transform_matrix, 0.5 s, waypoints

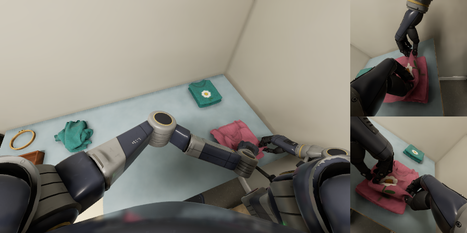R 305 -451 92, 2 19 -98, 91 40 9, 2, tips 16 47 122, 22 65 125, 4 63 124, -12 61 121, -27 63 109. L 266 -344 92, -1 -14 -99, -73 68 -9, 1, tips 14 -38 124, 21 -53 126, 3 -56 125, -12 -47 120, -28 -50 109. Base. Head 0 58. Camera 101 -3 730, 53 0 -85, 0 -100 0
right matrix: -0.408 0.913 0.015 0.305 0.898 0.398 0.189 -0.451 0.167 0.091 -0.982 0.092; gripper: 0.002; thumb: 0.016 0.047 0.122; index: 0.022 0.065 0.125; middle: 0.004 0.063 0.124; ring: -0.012 0.061 0.121; little: -0.027 0.063 0.109
left matrix: -0.682 -0.732 -0.005 0.266 -0.724 0.676 -0.136 -0.344 0.103 -0.089 -0.991 0.092; gripper: 0.001; thumb: 0.014 -0.038 0.124; index: 0.021 -0.053 0.126; middle: 0.003 -0.056 0.125; ring: -0.012 -0.047 0.120; little: -0.028 -0.050 0.109
base: 0.000 0.000 0.000
head: -0.001 1.012

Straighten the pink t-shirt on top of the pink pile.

right matrix: -0.408 0.913 0.015 0.293 0.898 0.398 0.189 -0.455 0.167 0.090 -0.982 0.084; gripper: 0.000; thumb: 0.019 0.070 0.109; index: 0.021 0.050 0.120; middle: 0.004 0.057 0.122
left matrix: -0.703 -0.711 -0.012 0.253 -0.703 0.698 -0.134 -0.347 0.104 -0.086 -0.991 0.083; gripper: 0.000; thumb: 0.019 -0.069 0.109; index: 0.019 -0.034 0.117; middle: 0.004 -0.049 0.121
